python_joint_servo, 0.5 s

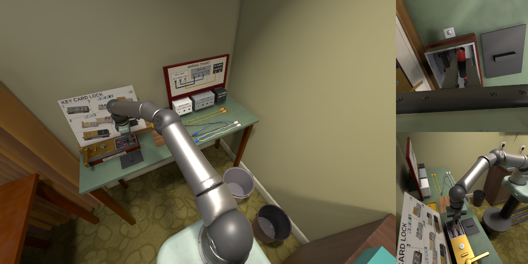R joints 1 71 45 48 -45 73 -50, 722 190 866, 1 0 -100, -99 14 -1, 12. Torso joints 518. Camera 4 113 1531, 62 -33 -72, -47 -88 0
arm.servo_j([0.011, 1.247, 0.788, 0.833, -0.780, 1.282, -0.866])
arm.gripper.move(0.012)
torso.move(0.518)

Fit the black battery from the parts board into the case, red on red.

arm.servo_j([0.003, 1.285, 0.834, 0.799, -0.834, 1.298, -0.976])
arm.gripper.move(0.000)
